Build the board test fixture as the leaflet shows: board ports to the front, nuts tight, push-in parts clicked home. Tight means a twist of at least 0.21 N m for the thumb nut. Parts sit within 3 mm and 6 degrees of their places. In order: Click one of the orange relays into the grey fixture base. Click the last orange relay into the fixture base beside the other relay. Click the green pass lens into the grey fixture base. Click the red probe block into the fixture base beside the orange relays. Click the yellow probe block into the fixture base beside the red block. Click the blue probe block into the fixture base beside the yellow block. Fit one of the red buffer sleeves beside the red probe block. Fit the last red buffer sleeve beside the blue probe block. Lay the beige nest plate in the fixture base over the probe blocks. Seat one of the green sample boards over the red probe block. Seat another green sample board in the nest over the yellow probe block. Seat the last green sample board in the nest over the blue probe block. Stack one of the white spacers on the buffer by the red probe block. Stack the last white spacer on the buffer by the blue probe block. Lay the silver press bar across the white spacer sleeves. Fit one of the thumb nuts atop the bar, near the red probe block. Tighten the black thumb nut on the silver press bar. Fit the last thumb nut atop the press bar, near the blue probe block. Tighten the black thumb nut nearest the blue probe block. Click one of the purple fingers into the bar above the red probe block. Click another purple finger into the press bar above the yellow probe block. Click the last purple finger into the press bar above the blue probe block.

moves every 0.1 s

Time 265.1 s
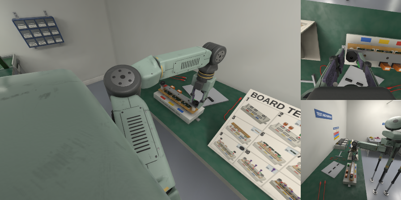C541 R559604364500600499423501563038e481549317 E552541

R500500500500444500500e499503501
R500501500500444500500
R500500500499443500500e499502500
R500499499500443500500
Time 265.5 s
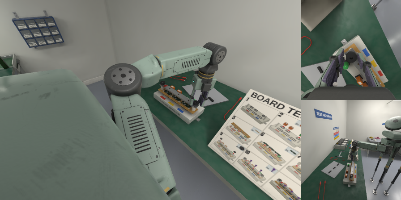C541 R559604364501600500401500486038e481549317 E552541

R500500500500443500500e500497499
R500500500499443501500e500502501
R500500500499443500500
R500500500500443500500e501493497
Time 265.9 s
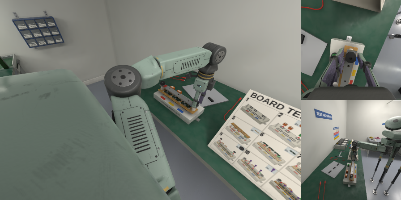C541 R559605363501600499444500417038e481549317 E552541

R500500500500453501500
R500500500500471500500e501499500
R500500500500488500500
hold
